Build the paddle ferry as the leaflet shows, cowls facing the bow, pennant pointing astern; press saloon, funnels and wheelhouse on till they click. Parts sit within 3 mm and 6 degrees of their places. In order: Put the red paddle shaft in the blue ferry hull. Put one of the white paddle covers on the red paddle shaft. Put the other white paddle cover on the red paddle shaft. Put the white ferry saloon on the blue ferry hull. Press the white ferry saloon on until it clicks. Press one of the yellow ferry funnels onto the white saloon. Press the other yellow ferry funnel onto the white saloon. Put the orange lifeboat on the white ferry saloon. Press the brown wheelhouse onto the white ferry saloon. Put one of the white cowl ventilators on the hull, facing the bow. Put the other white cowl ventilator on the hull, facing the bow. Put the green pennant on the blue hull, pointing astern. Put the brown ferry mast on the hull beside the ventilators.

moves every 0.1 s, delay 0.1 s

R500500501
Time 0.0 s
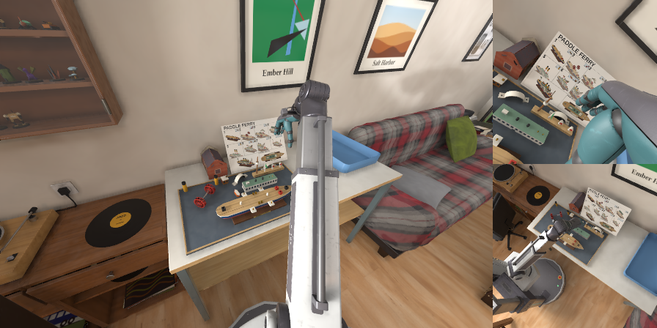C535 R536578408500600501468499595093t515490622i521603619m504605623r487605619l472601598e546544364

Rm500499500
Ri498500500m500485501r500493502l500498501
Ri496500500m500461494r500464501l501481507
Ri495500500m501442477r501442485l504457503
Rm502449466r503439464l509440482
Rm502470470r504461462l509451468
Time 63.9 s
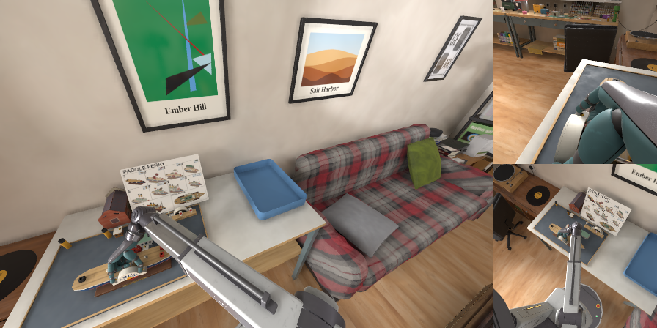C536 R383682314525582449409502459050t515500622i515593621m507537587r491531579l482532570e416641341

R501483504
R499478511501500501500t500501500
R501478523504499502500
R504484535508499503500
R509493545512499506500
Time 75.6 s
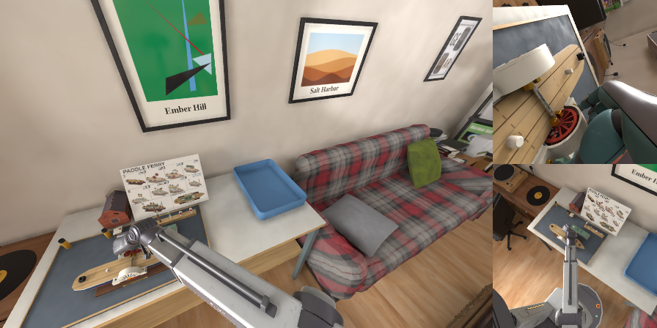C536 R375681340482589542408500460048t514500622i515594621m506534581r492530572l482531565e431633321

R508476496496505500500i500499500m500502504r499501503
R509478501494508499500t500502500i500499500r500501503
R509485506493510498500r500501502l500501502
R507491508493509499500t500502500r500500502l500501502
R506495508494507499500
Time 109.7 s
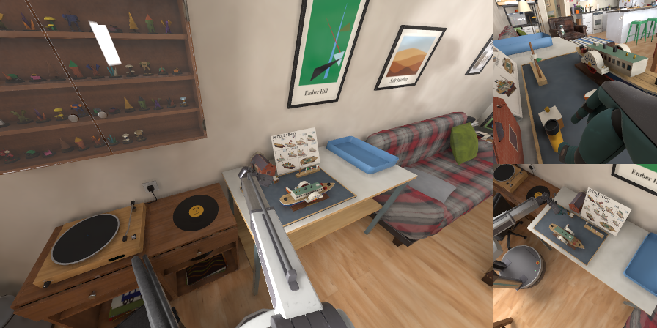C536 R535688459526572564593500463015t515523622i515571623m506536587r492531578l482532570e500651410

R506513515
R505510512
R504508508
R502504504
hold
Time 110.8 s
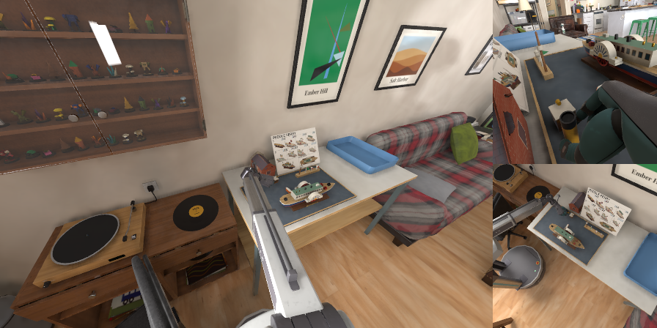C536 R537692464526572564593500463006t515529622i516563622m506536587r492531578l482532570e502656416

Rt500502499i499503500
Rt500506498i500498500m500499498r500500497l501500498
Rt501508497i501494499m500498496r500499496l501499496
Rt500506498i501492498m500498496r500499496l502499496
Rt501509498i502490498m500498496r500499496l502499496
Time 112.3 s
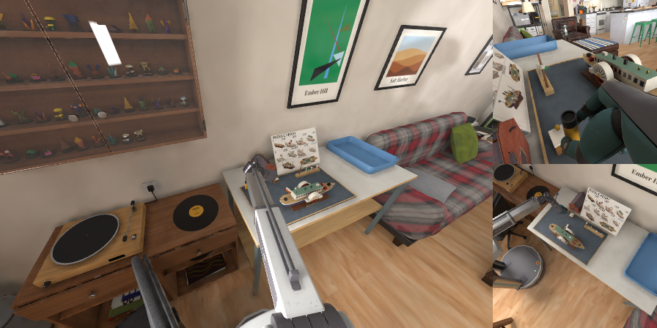C536 R544676459523572565594500466000t515531622i516563622m507531573r492529566l484531557e510639407

R531471475499496499500m500501498r500500497
R528477477499496499500
R526483480500497499500
R526491479500496499500
R529498477500496499500
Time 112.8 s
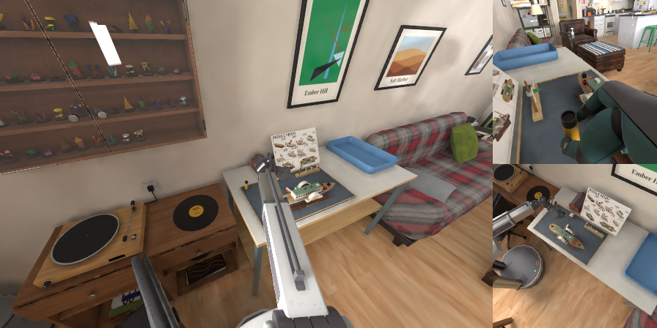C536 R559663446519572566596498473001t515531622i516563622m507532571r492528564l483531556e524630392

R528505477500496499500
R526508479499496499500
R529504476499496499500
R534498472500496499500
R535491471500496499500
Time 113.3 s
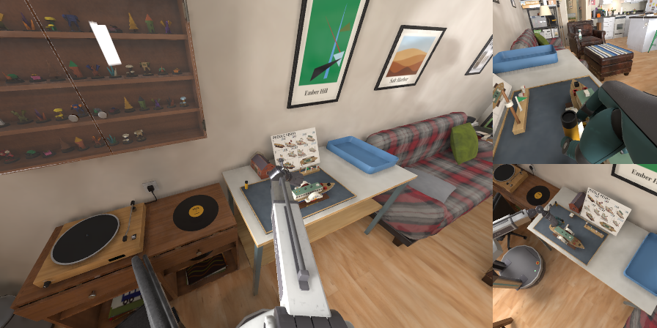C536 R574665433515573567598497482001t515531622i516563622m507532571r492528564l483531556e539631375

R532489474499497499500
R521498482499498500500
R511508491
R504508498
R501503500500500499500
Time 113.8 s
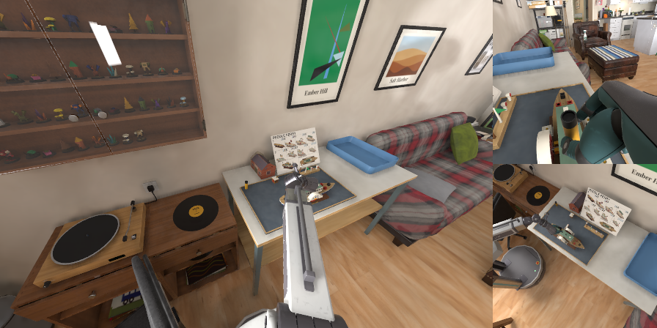C536 R586664423512573567599496486001t515531622i516563622m507532571r492528564l483531556e547631366

hold
R499500501
hold
hold
R499500501
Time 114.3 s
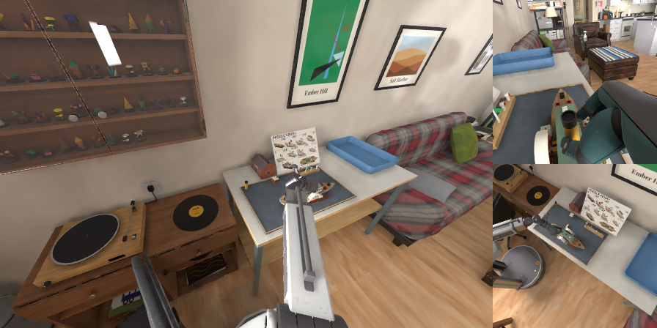C536 R586664423513573567599495486001t515531622i516563622m507532571r492528564l483531556e547631366

hold
R499500501
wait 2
R500501501
R499502502501500501500
R499503503502500502500
R499504503
R499506502
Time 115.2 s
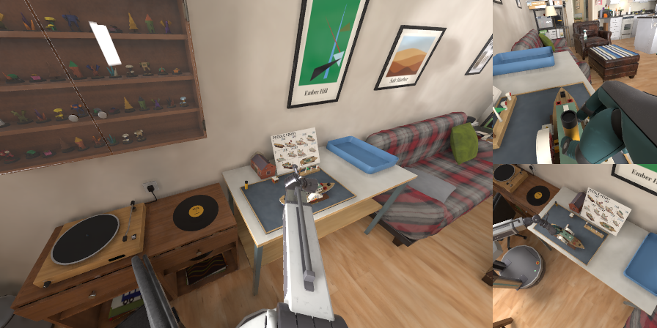C536 R585665424512572568599497486001t515531622i516563622m507532571r492528564l483531556e547631366

R499506501
R500506501
R500506501
R500505500
R499505500
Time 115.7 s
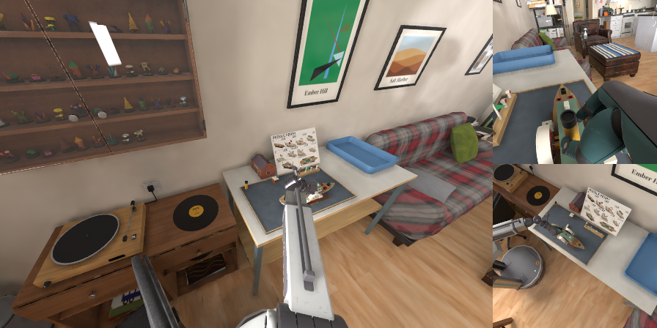C536 R585668424512572568599497486001t515531622i516563622m507532571r492528564l483531556e547634367

R500505501
R500504501
Rt499509497m500500499
hold
hold
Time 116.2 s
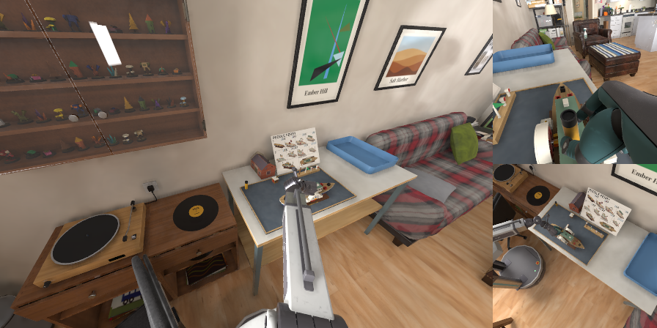C536 R585669424512572569599497486001t516532622i516563622m507532570r492528564l483531556e547635367

Rt500519493i503480494m500500502r499501500l501500503
Rt503532484i507466485m500500503r499501501
R500505501t505541476i509457477m500500502r500501500l501500502
R500508501t505541475i509457476m500500499r500500498
R500511501l501500500
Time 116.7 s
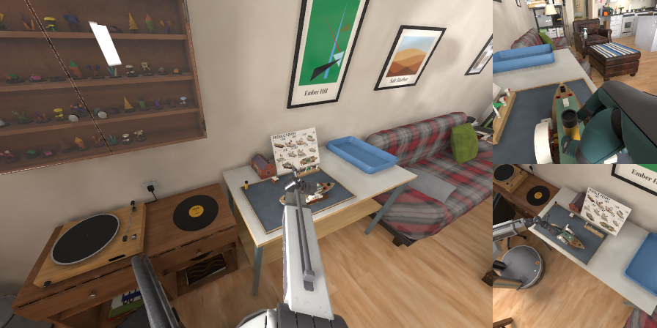C536 R585670424512572569599497486000t516533621i516561622m507532572r492529566l483531558e547636367

R500513501t504540476m500500498
Rt504541475i508457477
R500511502
hold
hold
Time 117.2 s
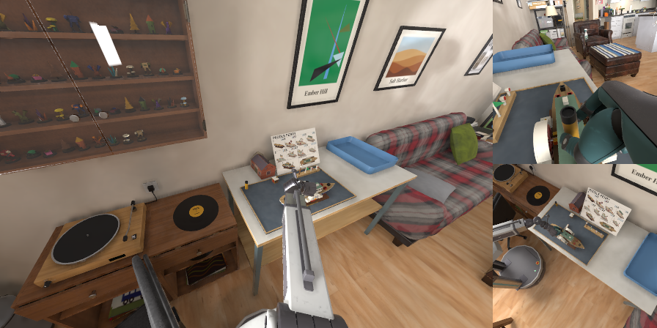C536 R585671424512571569599497486000t519535620i517563623m507532570r492529565l483531557e547637367

R502506502t502536479i507458479m500500499l500500499
R502503502t500529485i505466486r500500498
R501500502t499522490i503474491
R501498502t499516494i502482495
Rt500506498i500494499r499500500
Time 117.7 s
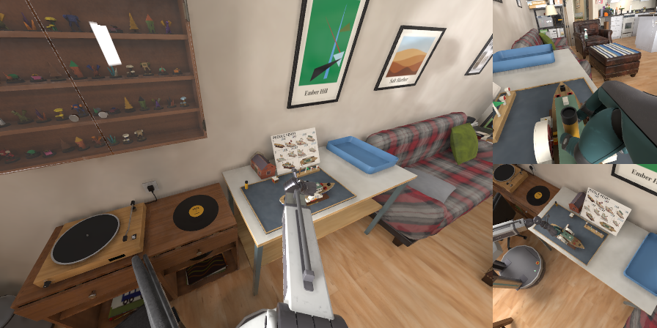C536 R585670424512572568599497486000t518534621i518563623m507532570r492529564l483531556e547636367

Rt501501500i499500500r500500501
Rt502501499i500501500
Rt502501499
R500500501t501501499i500501500
Rt501499499i500503500
Rt500494499i500506500m500500505r500500503l500500502
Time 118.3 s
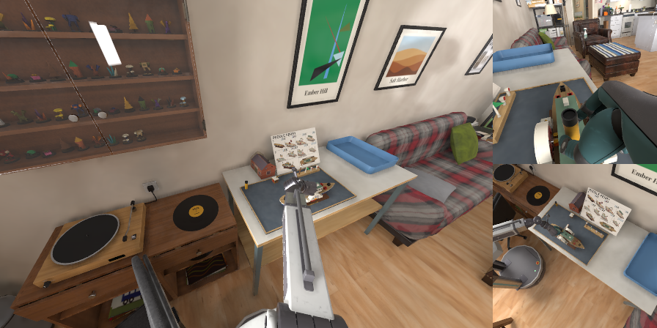C536 R585670424512572568599497486003t518531621i516565623m507532570r492529565l483531556e547636367

Rt498493500i499505500m500501507r500499505l500500508
Rt497495501i499502500m499503512r499501509l500500506
Rm499502509l500501509
Rt498500501m499502506r499502505l499501505
Rm500501503r500502505l499501506
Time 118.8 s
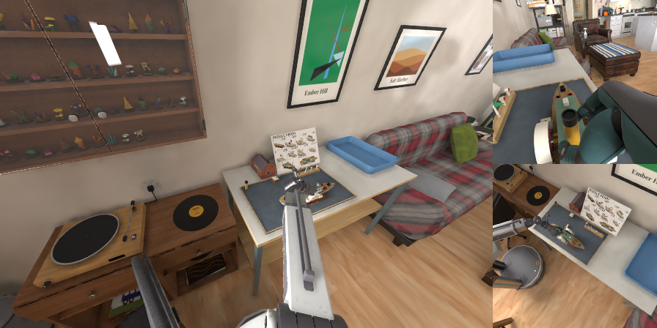C536 R585670424512572568599497486012t516525622i515570623m506535582r492530574l482531566e547636367

Rm500501503r500501503l500500504
Rm500501503r500501502l500501504
R500499500m500501503
R499491496
R498481492
R495471491500499500500
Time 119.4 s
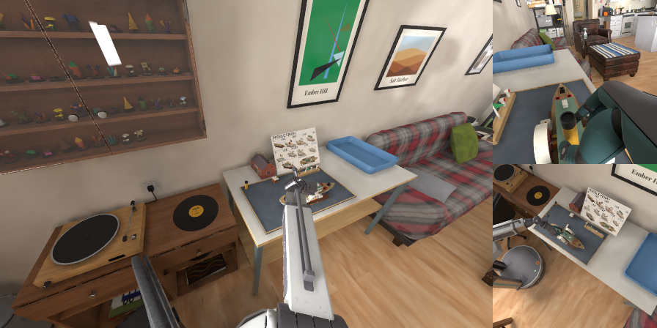C536 R585666422512572568599497486013t515525622i515569623m506536586r492531578l482532570e547632365

R490466493500497500500
R479465501500492500500
R469469509500488500500t500502500i500501500
R462481514500485501500t500507499i500496500m500499498r500499498l501500499
R458494516500482501500t500501500i500501500m500500501r500500499l501500500
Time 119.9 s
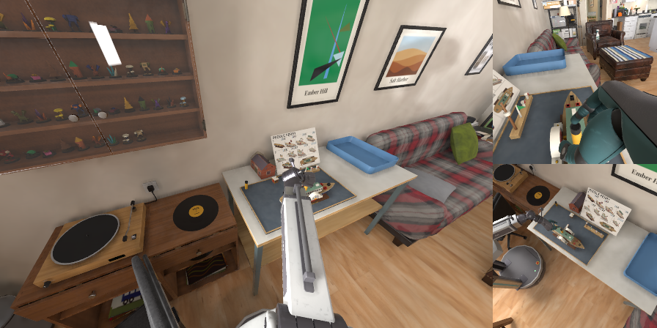C536 R572650423500572569600498502010t515527622i515569623m506536586r492531578l482532570e541619361

R456499516500481501500t500498500i500501500
R456501516500481501500m500501501l500500501
R457501516500481501500t500497500
R456501516500481501500
R456501516500481501500
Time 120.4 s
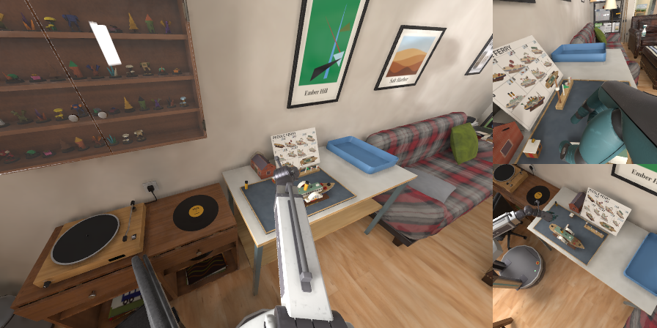C536 R548649431476573565593499536013t515525622i515570623m506537587r492531578l482532570e533619362

R456501516500481501500t500499500
R457501516500482501500
R457503516500482501500
R457508517500481501500
R459515516500482501500i500501500
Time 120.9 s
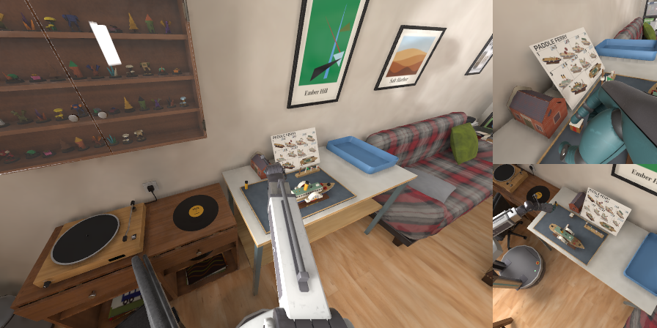C536 R524651439456572553577499564014t515524622i515570623m506537587r492531578l482532570e527620368

R464525514500485501500
R471533511500488501500
R480539508500491501500
R486543506500494500500
R490543504500496500500
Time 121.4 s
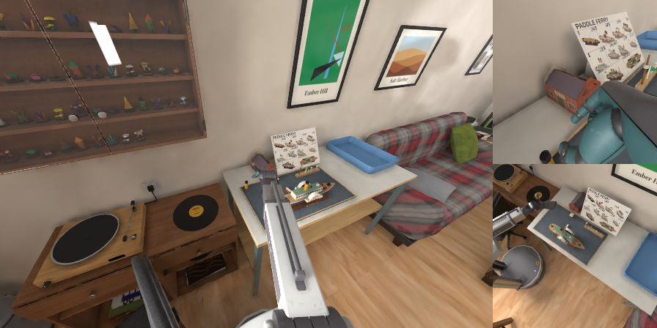C536 R510665444446572544563500578014t515524622i515571623m506537587r492531578l482532570e523630374

R492541503499497500500
R495533502
R497523501500499500500
R499511501
hold
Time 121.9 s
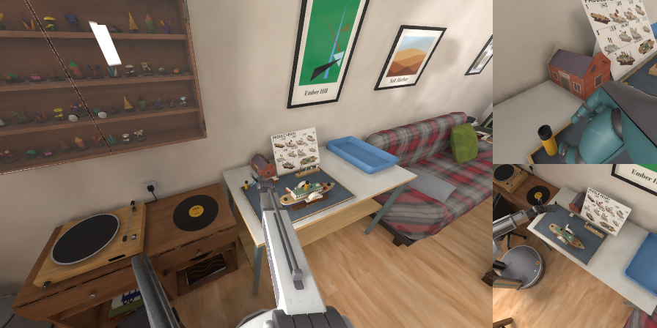C536 R506683445444572541559500580014t515524622i515571623m506537587r492531578l482532570e521646376

hold
R500500500
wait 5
R494507505
R486515509
R482519512
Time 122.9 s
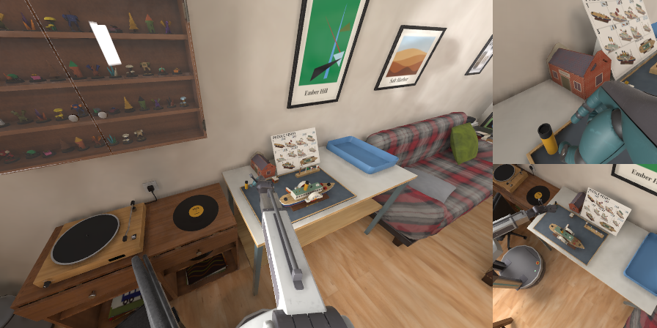C536 R505684446444572541559500580014t515524622i515571623m506537587r492531578l482532570e519648378

R482519512
R486515511
R489511508
R494506505
hold
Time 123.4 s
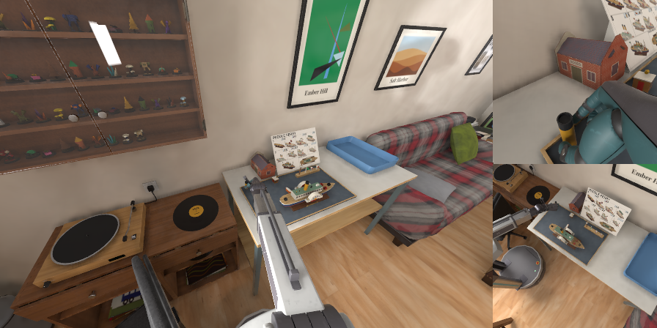C536 R497692452444572541559500580014t515524622i515571623m506537587r492531578l482532570e513654383

hold
Rt500501500
Rt500505500i500497500
hold
Rt500504500i500497500
Rt500504500i500496500
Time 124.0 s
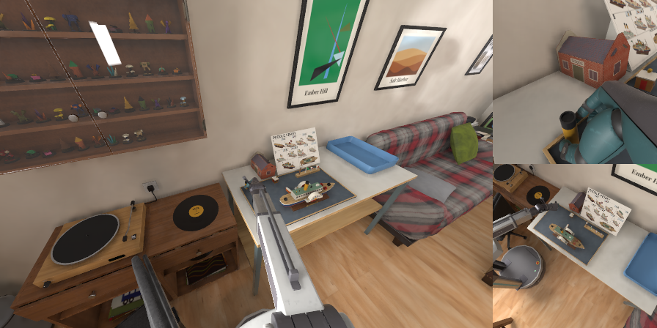C536 R497692452444572541559500580009t515529622i516568623m506537587r492531578l482532570e513654383

hold
Rt500503500i500496499
Rt500504500i500496499
Rt500501500i500499500
Rt501505498i501495499m500499498r500499498l501500499
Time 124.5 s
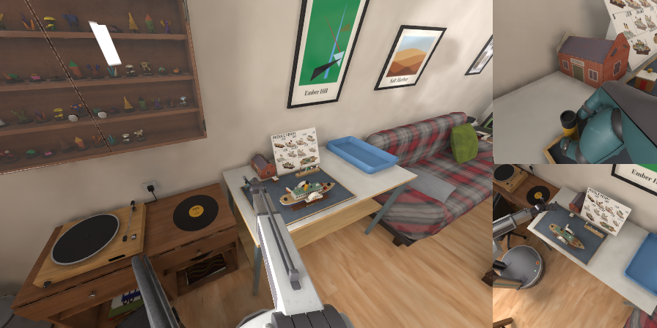C536 R497692452444572541559500580004t515531622i515565622m506537587r492531578l482532570e513654383

Rt500508497i501491499m500498496r500499496l502499496
Rm500498496
Rm500498496r500499496l502499496
Rt501509497i501491498m500498496r500499496l501499496
Rm500499496r500499496l501499496
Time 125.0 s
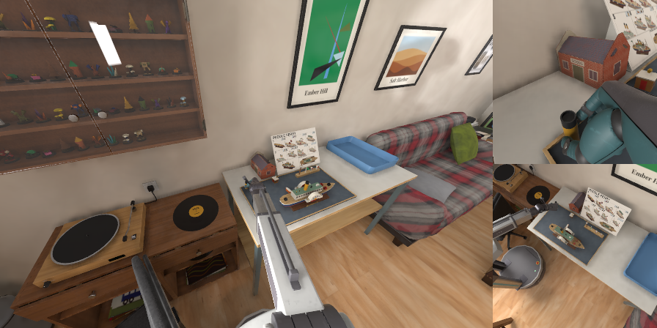C536 R497692452444572541559500580002t515532622i516563622m506534582r492530574l483531565e513654383

R500498500m500499496r500499496l501499496
R500489500m500499496r500499496l501500497
R500478501m500499496r500499496l501500497
R502466501m500499496r500499496
R504456500m500499496r500499496l500501498
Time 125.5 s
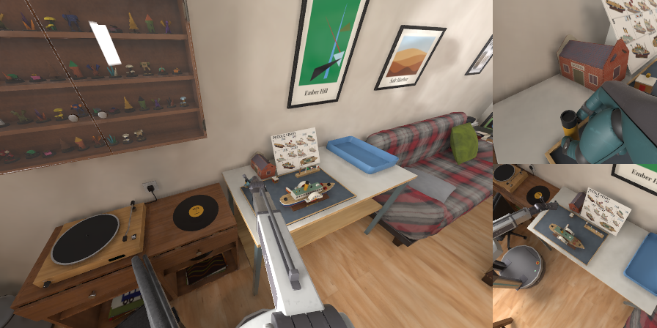C536 R497686452444572541559500580001t515532621i516564622m507533576r492529568l484530559e514647383

R506450499m500499496r500500496
R506447499
R507445500m500500497l500500499
R507445500
R508446499r500501497
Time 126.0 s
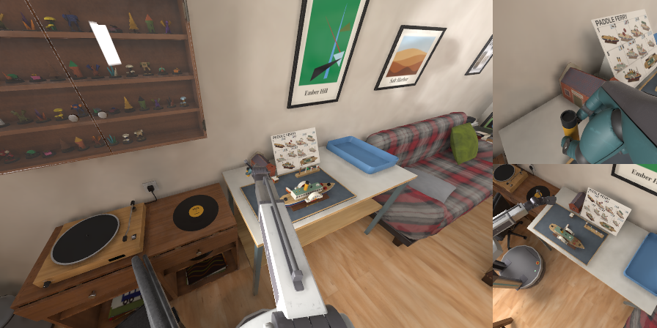C536 R500658451445572541560500580000t515532621i516564622m507532571r492528565l483531557e516623382

R510447499
R517449498
R524453496500500501500
R534462493
R543472491
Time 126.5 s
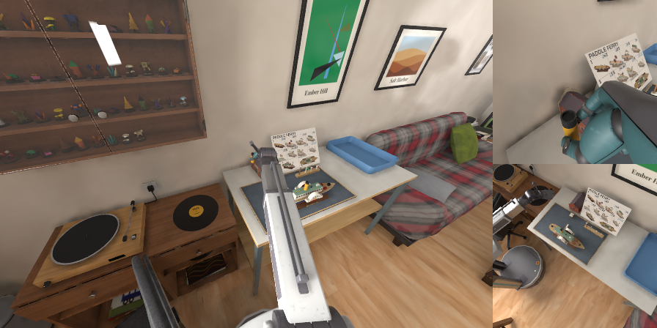C536 R509631449444572541560500580000t515532621i516564622m507532570r493529563l483531556e526602379

R545484490
R544493491
R546499491500501500500
R549500490
R551501488
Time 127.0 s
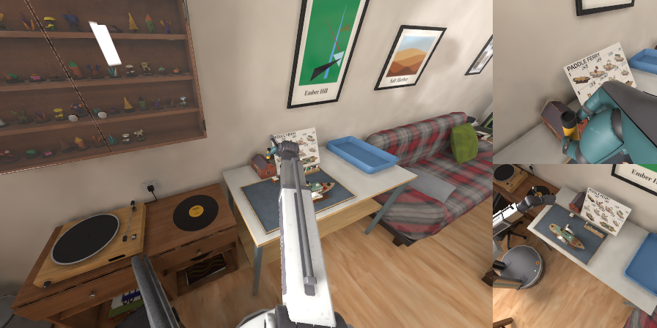C536 R534625443444572542560500580000t515532621i516564622m507532570r493529563l483531556e546598374

R553501488
R553500489500501500500
R553500489
R553501488500501499500
R553502488
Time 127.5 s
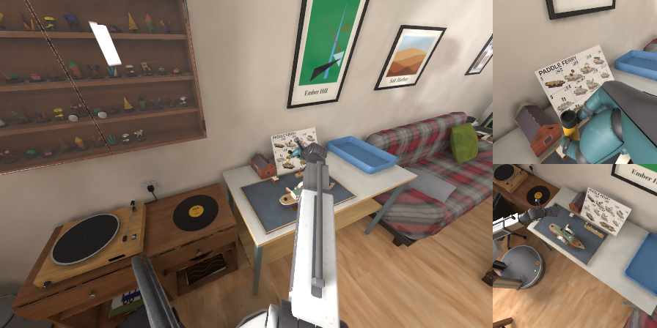C536 R562625436444572542561500580000t515532621i516564622m507532570r493529563l483531556e569598368

R552507489
R550514489500501500500
R543526491
R535537492
R525547495
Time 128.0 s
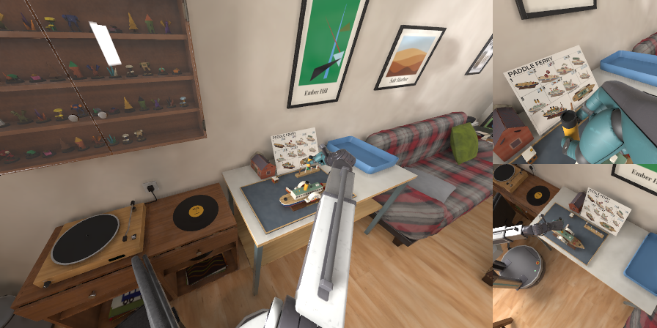C536 R588633430445571543561500579000t515532621i516564622m507532570r493529563l483531556e590607363

R517551496
R512551497
R509548498
R506538499
R503525500
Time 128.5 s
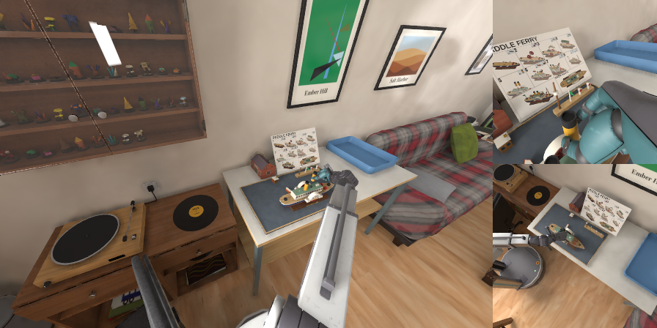C536 R596659428445571543561500579000t515532621i516564622m507532570r493529563l483531556e595628362

R500512500
hold
R499500501
hold
hold
hold
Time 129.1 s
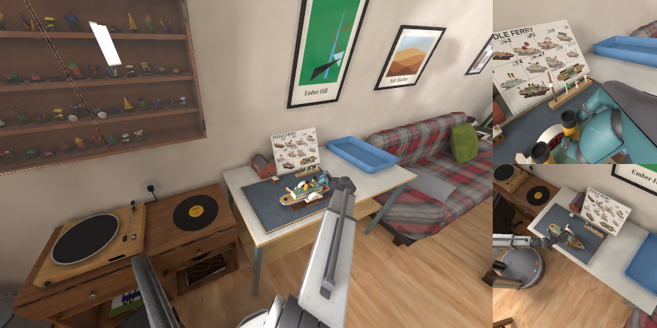C536 R597664428445572543561500579000t515532621i516564622m507532570r493529563l483531556e595631362

hold
R498500501
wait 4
R498502501
R497504501
R498505501
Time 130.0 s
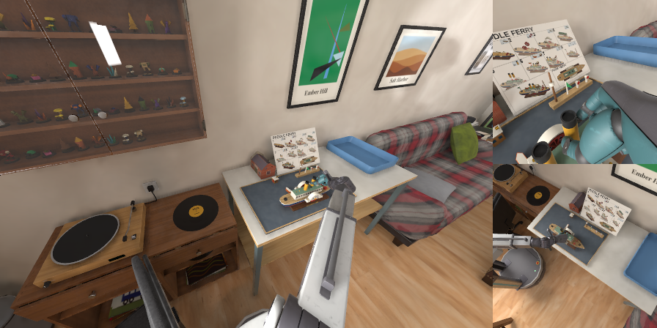C536 R596664428445572543561500579000t515532621i516564622m507532570r493529563l483531556e595631362

R499505501
R500506501
R499506501
R499506501
R499505500
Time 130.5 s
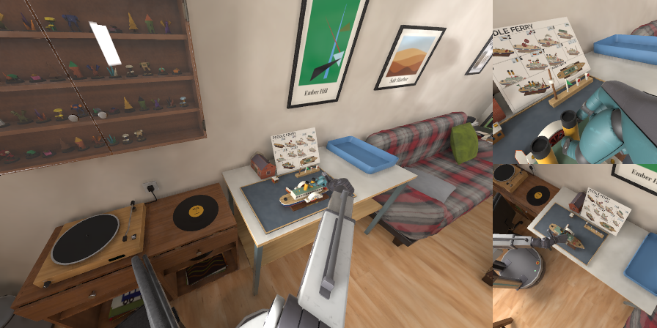C536 R596667428445572543561500579000t515532621i516564622m507532570r493529563l483531556e595634362

R500505500500500499500
R500504501
Rt502509497r499500499
hold
hold
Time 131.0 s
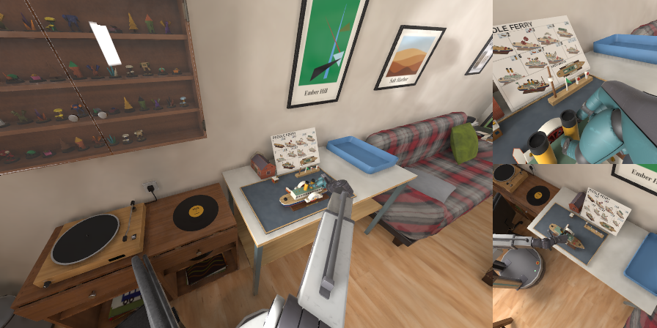C536 R596669428446572543561499579000t516532621i516564622m507532570r492529563l483531556e595635362

Rt502519493i503481495m500501502r500500501l501500503
R499501501t504533484i506466486m500501503
R499504501t506541475i509457477m500500502
R499508501i509457477m500500499r499500498l501501501
R499510501t506542474i509456476l501501500
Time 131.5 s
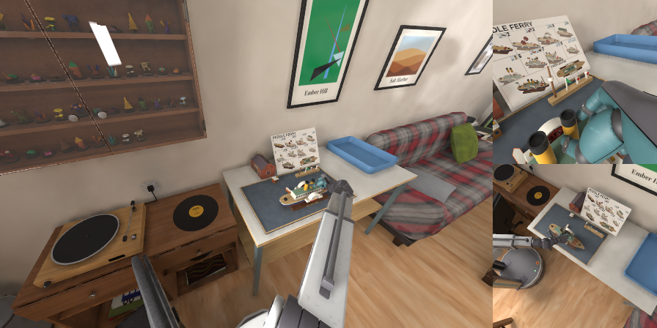C536 R596669428446572543561499579000t517534621i516562622m507533573r492529565l483530558e595635362

R499512501
R498512501m500500499r500500498l501500500
hold
hold
R499507503t502538477i508457478m500500499
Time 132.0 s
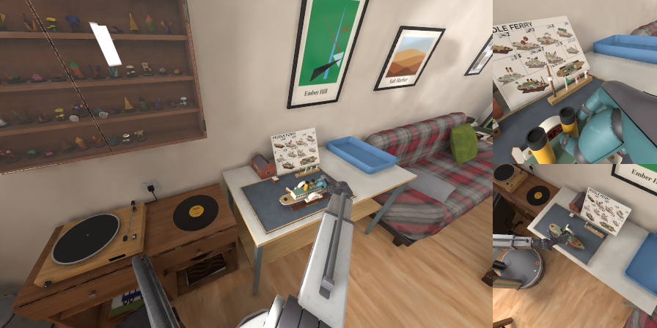C536 R596670428446572544562498579000t520535621i516563622m507533571r492529564l483531557e595637363

R499504503t500531484i506465485l501500500
R499501503t499524489i504473490
R499499502t499517494i502481495l501500500
Rt501506498i501494499r500500499l500500501
Rt502501499i501500500r500500501
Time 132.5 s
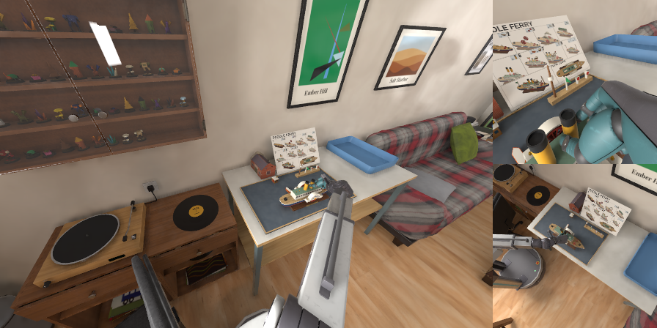C536 R596669428446572543561499579000t518533622i516563622m507533570r492529564l483531556e595635362

Rt502501499i501501500r500500501
R498500501t501501499i500501500r499500500
Rt501501499i500501500r500500499
Rt501499499i500503500
Rt499493500i499506500m500500505r500500503l500500503
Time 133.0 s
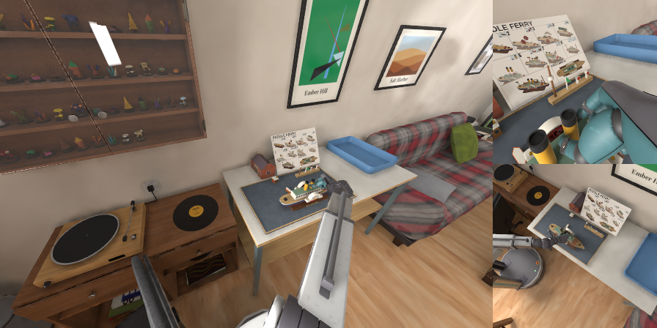C536 R596669428446572543561499579003t519531621i516566623m507533570r492529565l482531557e594635362

Rt497492500i499506500m500501507r499501507l501499505
Rt497495501i499503500m500502512r499501506l500501508
Ri499499500m500502507l500501505
Rt499501501m500503505r500501503l500501503
Rt499501500m500501503r500501503l500501502
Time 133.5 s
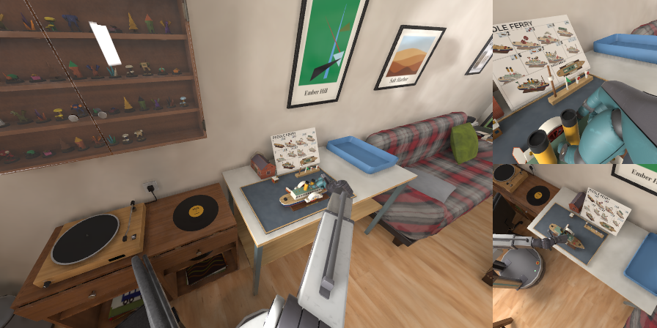C536 R596669428446572543561499579013t516525622i515570623m507535582r492530573l482531564e594635362

R500499500t499501500m499501503r500501503l500501502
R503491498r500501503l500501502
R506481496m500501503r500500504l500501505
R506470496499501499500r500500503
R503464498497502497500
R494464505494502493500m500500501
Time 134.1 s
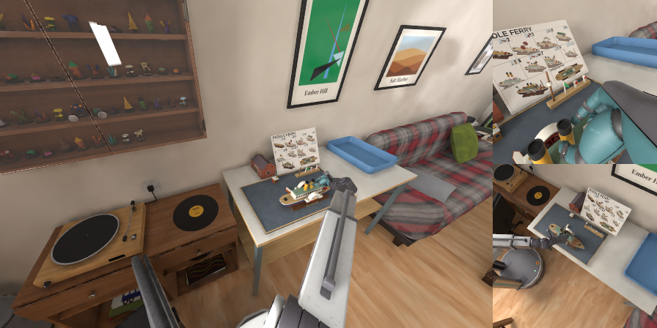C536 R598660426447573543562499578012t515526622i515569623m507536586r492531578l482532570e595625361

R484469511491503490500l500500501
R479481515489505487500
R479493515488505487500
R479498515488505487500
R479499515487505487500
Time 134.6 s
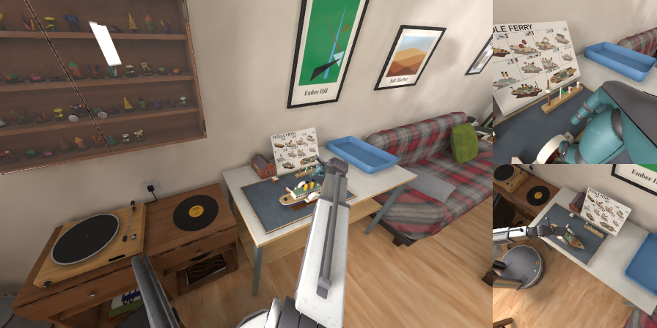C536 R591649431466589531568500573012t515526622i515569623m507536586r492531578l482532570e579610372

R479499516487504487500
R480500516487504487500i500501500
R480500515487505488500t500503499i501499500r500500499
R480500515487505488500t500508498i501494499m500499497r500499497l501500498
R480500516487504488500t500500501i500499500m499500500r500500499l500500501
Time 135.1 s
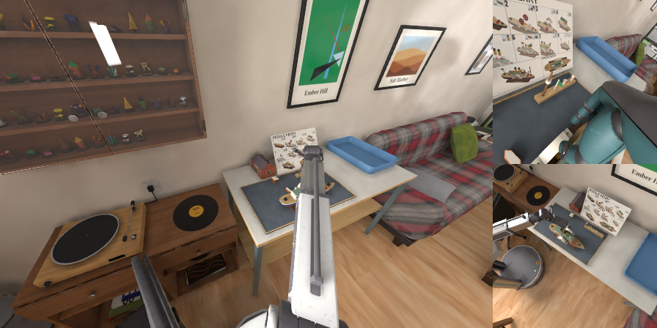C536 R581649438490599510575501567011t515527621i515569623m507536586r492531578l482532570e560605390

R480500516486504488500t500502500i500499500l501500500
R480501515486505489500t501505499i501496500m500499497r500499497l501499498
R480502515486505489500t500497500i500502500m500500501r499500500l500500501
R480507516486504489500r500500501
R481514516486504489500l500501502
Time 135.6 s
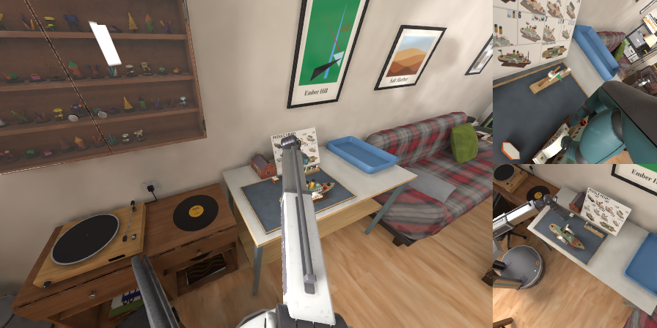C536 R571650445510598485580500560006t515530621i516566623m506536585r491531577l482531569e542605411

R482527514487505490500
R484537512488504491500i499500500
R487543510491503494500i500499500
R491544507494502496500
R494543504496501498500i500501500
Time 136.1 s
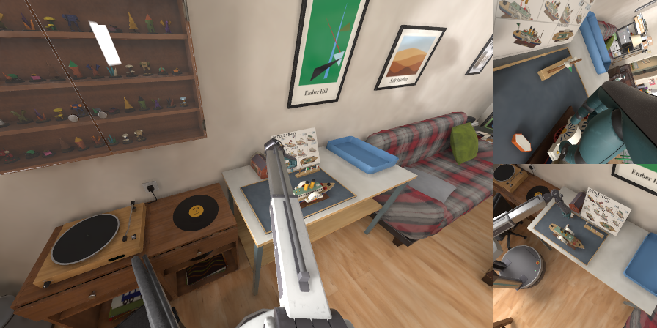C536 R564667451523591464584500553012t515526622i515568623m506536587r492531578l482532570e530624427

R496540503497500499500
R497532502498500499500i500501500
R498523501
R499512501i500499500
hold
